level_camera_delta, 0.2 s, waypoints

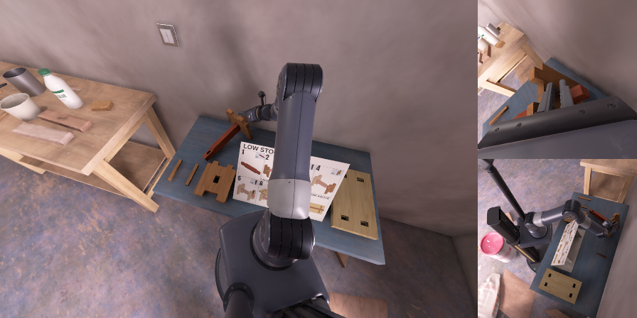R 17 631 711, -67 51 54, 70 20 69, 13. Base. Camera 806, 0 83 55, 100 0 0

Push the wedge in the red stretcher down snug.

R501506500500500499499 B500500500
